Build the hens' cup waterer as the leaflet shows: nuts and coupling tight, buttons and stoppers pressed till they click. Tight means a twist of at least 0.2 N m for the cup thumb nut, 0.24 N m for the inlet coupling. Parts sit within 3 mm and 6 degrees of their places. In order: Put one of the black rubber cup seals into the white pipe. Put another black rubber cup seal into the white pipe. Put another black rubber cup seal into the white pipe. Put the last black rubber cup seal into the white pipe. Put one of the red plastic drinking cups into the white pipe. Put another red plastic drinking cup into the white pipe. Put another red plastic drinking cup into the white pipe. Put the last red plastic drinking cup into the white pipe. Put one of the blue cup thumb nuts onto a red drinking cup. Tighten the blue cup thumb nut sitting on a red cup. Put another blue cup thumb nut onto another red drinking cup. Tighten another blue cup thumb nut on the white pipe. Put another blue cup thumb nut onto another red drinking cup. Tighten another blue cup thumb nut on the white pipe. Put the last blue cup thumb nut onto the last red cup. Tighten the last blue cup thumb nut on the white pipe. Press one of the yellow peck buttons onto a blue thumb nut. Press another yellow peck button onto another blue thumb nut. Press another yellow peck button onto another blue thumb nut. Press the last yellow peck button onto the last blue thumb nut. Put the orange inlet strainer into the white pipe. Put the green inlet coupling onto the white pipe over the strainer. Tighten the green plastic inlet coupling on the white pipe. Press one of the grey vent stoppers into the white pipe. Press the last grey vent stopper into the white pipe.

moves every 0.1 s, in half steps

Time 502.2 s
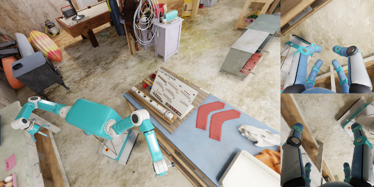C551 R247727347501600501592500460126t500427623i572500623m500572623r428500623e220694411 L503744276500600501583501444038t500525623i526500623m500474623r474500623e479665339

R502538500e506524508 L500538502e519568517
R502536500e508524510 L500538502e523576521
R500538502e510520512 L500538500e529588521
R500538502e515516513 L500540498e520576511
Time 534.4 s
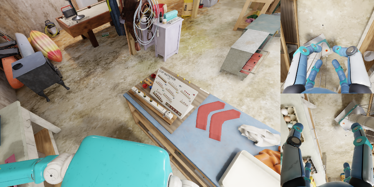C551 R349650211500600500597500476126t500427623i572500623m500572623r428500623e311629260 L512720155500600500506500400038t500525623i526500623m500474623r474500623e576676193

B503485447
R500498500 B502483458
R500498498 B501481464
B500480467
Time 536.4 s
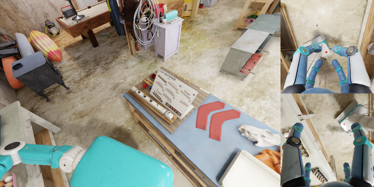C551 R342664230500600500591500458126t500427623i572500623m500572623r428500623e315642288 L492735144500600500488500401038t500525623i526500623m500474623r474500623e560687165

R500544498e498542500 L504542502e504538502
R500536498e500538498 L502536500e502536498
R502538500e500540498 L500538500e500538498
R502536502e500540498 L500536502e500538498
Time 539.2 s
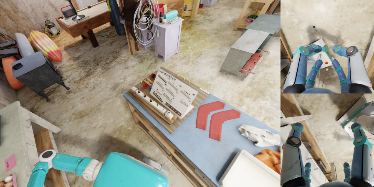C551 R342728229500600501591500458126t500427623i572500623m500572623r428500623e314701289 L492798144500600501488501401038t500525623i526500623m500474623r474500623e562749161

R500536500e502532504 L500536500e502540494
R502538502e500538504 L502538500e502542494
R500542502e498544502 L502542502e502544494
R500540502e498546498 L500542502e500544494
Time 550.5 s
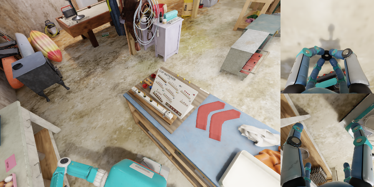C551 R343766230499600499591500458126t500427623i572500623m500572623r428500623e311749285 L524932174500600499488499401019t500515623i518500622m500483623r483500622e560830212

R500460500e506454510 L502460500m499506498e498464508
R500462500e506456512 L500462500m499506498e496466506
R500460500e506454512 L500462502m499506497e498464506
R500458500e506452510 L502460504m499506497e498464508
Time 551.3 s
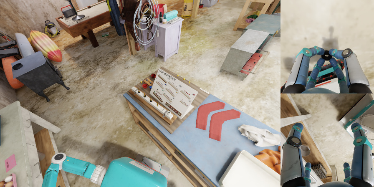C551 R342750229500600499591499458126t500427623i572500623m500572623r428500623e314727290 L524916175500600499488499401019t500515623i518500622m500483623r483500622e559814215

R500488498502498500500e502476504 L502486506m498506498e492482502
Re498496500 L502496504m498506498
R500498500500500500500 Lm498506497
Lm498506497
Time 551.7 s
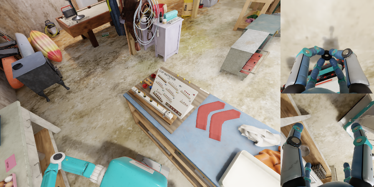C551 R342750229500600500591500459126t500427623i572500623m500572623r428500623e314724290 L524915176500600500488500401019t500515623i518500622m500483623r483500622e558812215

Lm498506497
Lm498506498
R500494502 L500494498m498506498
R500488502e502490504 L498488498m498506498e500494500
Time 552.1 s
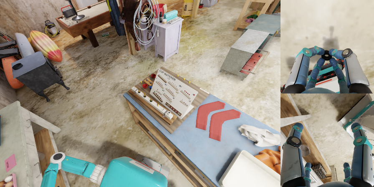C551 R342750229500600500591500459126t500427623i572500623m500572623r428500623e314724290 L524915175500600500488500401019t500515623i518500622m500483623r483500622e558812215

R500480502e504478506 L498482498m498506497e498486500
R502474502e504470506 L500476498m498506497e498478500
R502470500498500500500e506462508 L500470498m498506497e498474500
R502464500e508452512 L500464500m498506498e498468502
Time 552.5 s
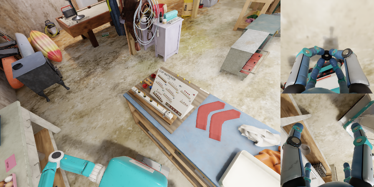C551 R342744229500600499591499459126t500427623i572500623m500572623r428500623e315718291 L524909175500600500488499401019t500515623i518500622m500483622r483500622e558808215

R500458502e510444512 L500458500m498506498e498462502
R500452502e513436514 L500454500m498506498e500458504
R500448502e515430513 L498448500i497500499m498506497e504458504
R502448502e517430513 L500448500m498506497e506458504
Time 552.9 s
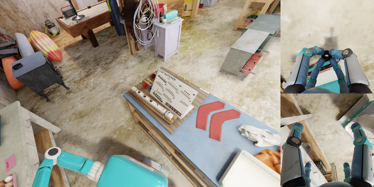C551 R342733230500600499591499458126t500427623i572500623m500572623r428500623e318704295 L524899175500600499488499401019t500515623i518500622m500483623r483500622e558799216

R502452500e517432513 L500452498498500500500m498506497e504458504
R500456500e517434513 L500456500m498506498e500460502
R500458502e517434513 L500458500m498506498e498460502
R502454500e518432511 L502456500m498506498e500460502
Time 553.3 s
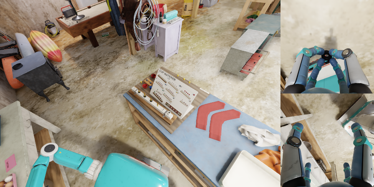C551 R342725230500600499591499458126t500427623i572500623m500572623r428500623e322688298 L524891174500600499488499401019t500515623i518500622m500483623r483500622e559790216

R500458500e516434509 L500458500m498506498e500460500
R500458500e516436509 L500458500m498506497e500460500
R500456500e516436509 L500454500m498506497e500460502
R502458500e516438507 L502458502m498506497e500460502
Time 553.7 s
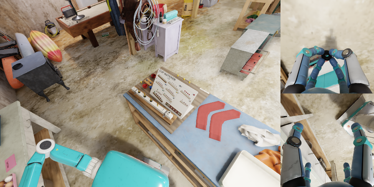C551 R343715230500600499591499458126t500427623i572500623m500572623r428500623e326674300 L524880174500600499488499401019t500515623i518500622m500483622r483500622e559781217

R500460502e514442505 L500460500m498506498e498462500
R500460502e512446506 L500460500m498506498e498462500
R500456502e512444504 L500456502m498506498e500460500
R500456500e512444504 L500456502m498506498e500460500
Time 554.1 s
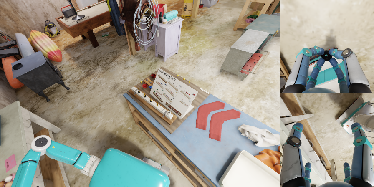C551 R342707230500600499591499458126t500427623i572500623m500572623r428500623e329661301 L524873175500600499488499401019t500515623i518500622m500483623r483500622e559772217

R500458500e510446502 L500458500m498506497e498460500
R500456500e510446502 L500456502m497506497e500460500
R500456500e510446502 L500456502m498506497e500460500
R500458500e508450500 L502458502m498506498e498460500
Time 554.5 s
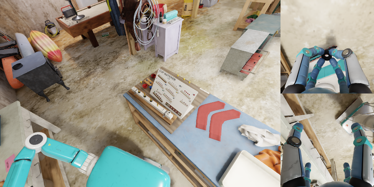C551 R342697230500600499591499458126t500427623i572500623m500572623r428500623e331649302 L524862175500600499488499401019t500515623i518500622m500483622r483500622e559763217

R500456500e506450500 L500456500m498506498e500458500
R500456500e506450500 L500456500m498506498e498460500
R502454502e508450500 L502454500502500500500m497506497e500458500
R502456502e506452500 L500458502m498506497e500460500
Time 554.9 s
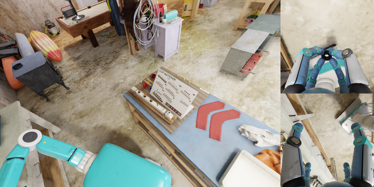C551 R342687230500600499591499458126t500427623i572500623m500572623r428500623e333638302 L524853175500600500488500401019t500515623i518500622m500483623r483500622e559754217

R500460500e504454500 L500460500m498506497e498460498
R500460500e504454498 L500458500m498506498e500460500
R500458500e504454498 L500458500m498506498e500460500
R500458502e504456498 L500458502m497506498e500460500
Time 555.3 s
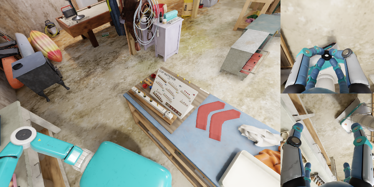C551 R342679229500600499591499458126t500427623i572500623m500572623r428500623e334627302 L524845175500600500488500401019t500515623i518500622m500483623r483500622e558745217

R500458502e504456498 L500456502m497506497e500460500
R500458500502500500500e502456498 L500456502m497506497e500458500
R500454500e502456498 L500456500m498506497e500458500
R500456500e502458500 L502458500m498506498e500460498
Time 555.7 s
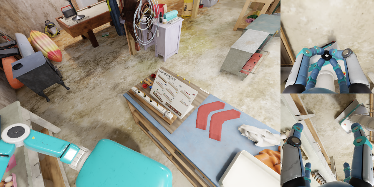C551 R342670229500600500591500458126t500427623i572500623m500572623r428500623e334617301 L524835175500600500488500401019t500515623i518500622m500483622r483500622e559736217

R500458500e502458502 L502458500i496501498m497506498e500460498
R500458500e502458502 L500458500m497506498e500460498
R500460500e500460502 L500460502m497506498e500460498
R500458502e500460502 L500458502m497506498e500460498
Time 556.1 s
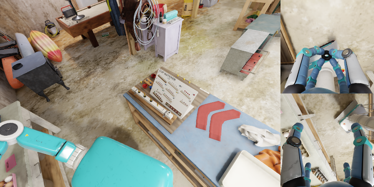C551 R342661229500600500591500458126t500427623i572500623m500572623r428500623e335608301 L524827175500600500488500401019t500515623i518500622m500483623r483500622e559727217

R500458502e500460502 L500458500m497506498r505501498e500460498
R500460500e500460500 L500458500m497506497r505501498e500460498
R500462500e500460500 L500462500m498506497r505501498e498462498
R500468500e498462500 L500468500m498506497r505501498e494464496
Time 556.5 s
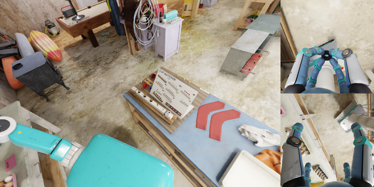C551 R342653229500600500591500458126t500427623i572500623m500572623r428500623e335599301 L524818175500600500488500401019t500515623i518500622m500483623r483500622e559718216

R502476500e496470500 L500474502i496501499m498506498r505501498e492470496
R502482500e496480500 L500480502i496501499m498506498r505501498e496478498
R500486502e498492500 L500488500i496501499m498506498r505501498e500488498
Li496501498m498506497r505501498
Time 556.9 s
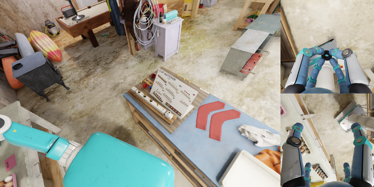C551 R342650229500600500591500458126t500427623i572500623m500572623r428500623e334595301 L524815175500600500488500401019t500515623i518500622m500483623r483500622e558713216

Li496501498m498506497r505501498
R500496500 Li496501498m498506497r505501498
Lm498506498r505501498
Li496501499m498506498r505501498
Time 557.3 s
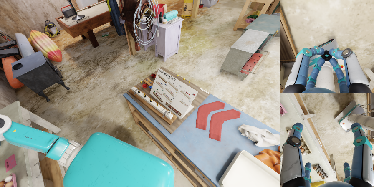C551 R342650229500600500591500458126t500427623i572500623m500572623r428500623e334595301 L524815175500600500488500401019t500515623i518500622m500483623r483500622e558713216

L500492498i496501499m498506498r505501498
L502480490i496501499m498506498r505501498
L505464476i496501498m498506497r505501498
L506444462i496501498m498506497r505501498
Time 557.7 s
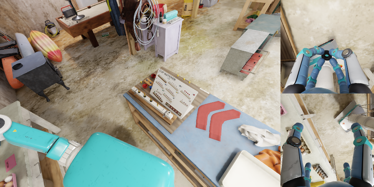C551 R342650229500600500591500458126t500427623i572500623m500572623r428500623e334595301 L525810172500600500488500401019t500515623i518500622m500483623r483500622e560711215

L506430452i496501498m498506497r505501498
L506424448i496501498m498506498r505501498
L506422446t500496499i496501498m498506498r505501498
L508420448m498506498r505501498
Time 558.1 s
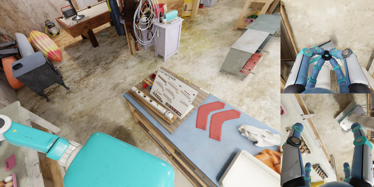C551 R342650229500600500591500458126t500427623i572500623m500572623r428500623e334595301 L526796161500600499488499401019t500515623i518500622m500483623r483500622e566706209

L508418452i496501499m498506498r505501498
L506416456i496501498m498506497r505501498
L506416458m498506497r505501498
L508416462t500497499i497501499m498505498r503501499
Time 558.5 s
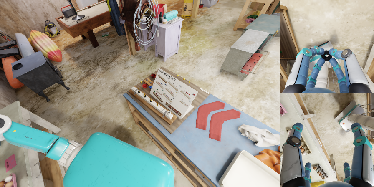C551 R342650229500600500591500458126t500427623i572500623m500572623r428500623e334595301 L528776150500600499488499401019t500515623i518500622m500483622r483500622e571699202

L507412464t500498499i498501499m498504498r502501499
L507410468t500497498m498504498r503501498
L507410472m498504498r503501498
L507408474m498504498r504501498e513470477
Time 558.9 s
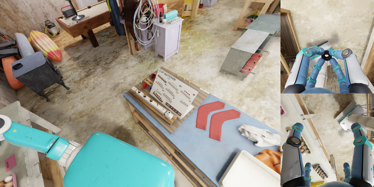C551 R342650229500600500591500458126t500427623i572500623m500572623r428500623e334595301 L529756143500600499488499401019t500515623i518500622m500483622r483500622e576692196

L505408478i496501499m498506498r504501499
L505406482t500496499m498506498r505501499
L505406486m498506498r505501499
L506406490m498506497r505501498
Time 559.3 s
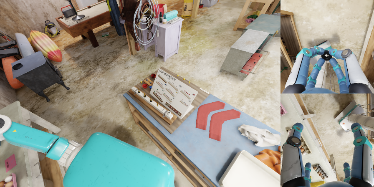C551 R342650229500600500591500458126t500427623i572500623m500572623r428500623e334595301 L530736139500600499488499401019t500515623i518500622m500483623r483500623e579684192

L506406494m498506498r505501498
L504404496t500497498i497501498m498505498r502501498
L504404500t500498499i499500499m498503499r501501499e519432475
L504404502m499502499r500501500e525408475
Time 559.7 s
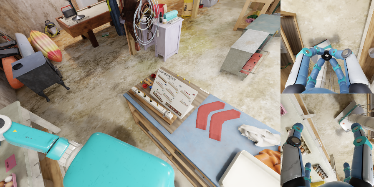C551 R342650229500600500591500458126t500427623i572500623m500572623r428500623e334595301 L531715138500600499488499401019t500515623i518500622m500483623r483500622e583672187

L504406506t500497498i498500499m499504498r503501499e521412483
L502408508t500496498i496500499m498506498r505501498e516416489
L504414508m498506498r505501498e510428494
L504432506m498506497r505501498e506436496
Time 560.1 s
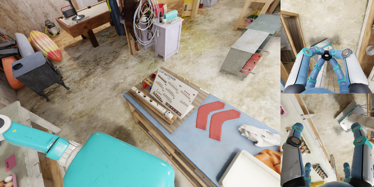C551 R342650229500600500591500458126t500427623i572500623m500572623r428500623e334594301 L532696139500600499488499401019t500515623i518500622m500483623r483500622e587654185

L502456504i496500498m498506497r504501498e506448500
L500476502m498506497r504501498e500472498
Lm498506498r504501498
Lm498505498r504501498
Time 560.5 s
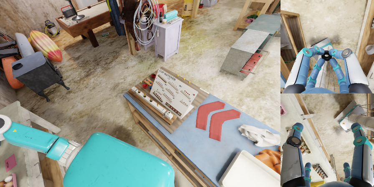C551 R342650229500600500591500458126t500427623i572500623m500572623r428500623e334595301 L532692139500600499488499401019t500515623i518500622m500483622r483500622e587647184

Lm498505498r504501498
Lm498506498r504501499 B500500501
Lm498506498r504501499 B500500505
Lm498506498r504501499 B500500514
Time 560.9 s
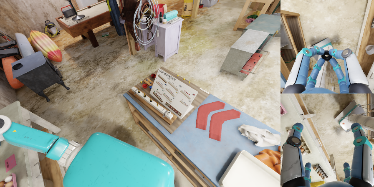C551 R342650228500600500591500459126t500427623i572500623m500572623r428500623e334595301 L532692139500600500489500401019t500515623i518500622m500483623r483500622e587647185

Li497500499m498506498r505501498 B499500526
R502498502 L504498504m498506498r505501498 B499501535
Lm498506498r505501498 B500502542
Lm498506497r505501498 B500502550
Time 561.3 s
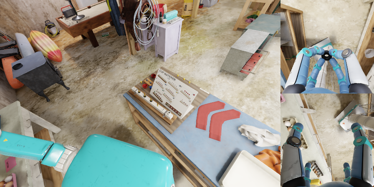C551 R346650217500600500595500469126t500427623i572500623m500572623r428500623e331595290 L545693149500600500500500400019t500515623i518500622m500483623r483500622e594647198

R500498496 L500498498m498506497r505501498 B499502558
L500496504m498506497r505501498 B499504565
Lm498505497r505501498 B499506570
R502498500500498500500 Lm498505498r505501498 B499507575
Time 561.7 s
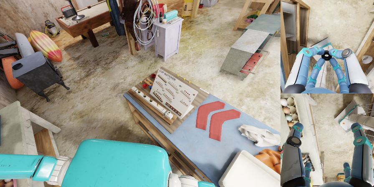C551 R356650197500600500599500487126t500427623i572500623m500572623r428500623e327594266 L563692168500600499518499402019t500515623i518500622m500483622r483500622e602647224

R502498498 Lm498505498r505501498 B499508580
Lm498505498r505501498 B499509582
L500496502m498506498r505501498 B499512581
Lm498506498r505501498 B499514580
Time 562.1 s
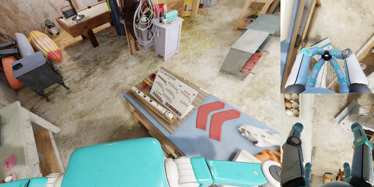C551 R373650174500600500599500512126t500427623i572500623m500572623r428500623e328594235 L581692196500600499541499409019t500515623i518500622m500483622r483500622e605646259

L502500500502500500500m498506498r505501498 B499515579
Lm498506498r505501498 B499517577
Lm498506498r505501498 B498519571
Lm498506498r505501498 B498521564
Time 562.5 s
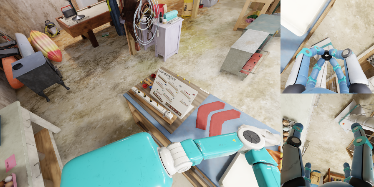C551 R393650156500600500594500534126t500427623i572500623m500572623r428500623e336594205 L592693224500600500561500421019t500515623i518500622m500483623r483500622e600647292

L500496500m498506498r505501498 B498522561
Lm498506498r505501498 B497524552
Lm498506497r505501498 B497525544
R498498502 L498498500m498506497r505501498 B497527540
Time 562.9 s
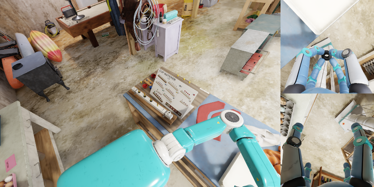C551 R409650147500600500588500548126t500427623i572500623m500572623r428500623e347594184 L595692244500600500572500431019t500515623i518500622m500483623r483500622e592647315

Lm498506497r505501498 B497528530
L500498498m498506498r505501498 B496529521
R498498502 Lm498506498r505501498 B496530511
Lm498506498r505501498 B495530507
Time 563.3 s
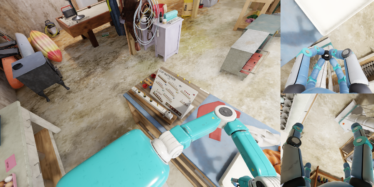C551 R417650143500600500584500554126t500427623i572500623m500572623r428500623e352594176 L596692252500600500577500436019t500515623i518500622m500483623r483500622e588647323

R496496502 Lm498506497r505501498 B490530502
Lm498506497r505501498 B483530502
Lm498506497r505501498 B475528518
Lm498506498r505501498 B469527522
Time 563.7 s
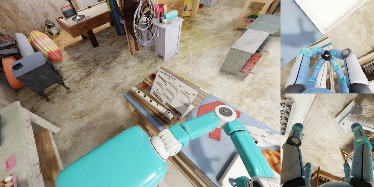C551 R409650151500600500586500551126t500427623i572500623m500572623r428500623e346595185 L592693253500600500574500433018t500515623i518500622m500483622r483500622e588647323

Lm498506498r505501498 B462526523
R500498502 Lm498506498r505501498 B455526523
Lm498506497r505501498 B450525523
Lm498506497r505501498 B444524523
